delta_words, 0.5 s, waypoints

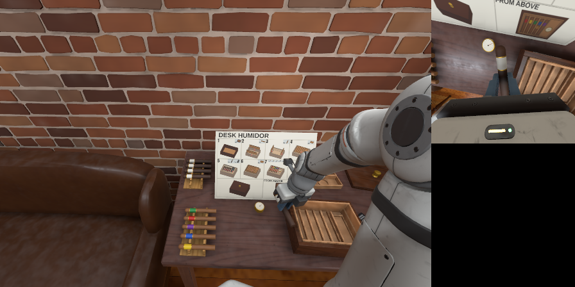R 248 594 364, -9 99 5, 97 7 24, 19. Base. Camera 707, 0 64 77, 100 0 0

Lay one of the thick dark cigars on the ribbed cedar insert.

R right 82 down 2 near 30 tipnear 5 cw 17 tipleft 4 close 6
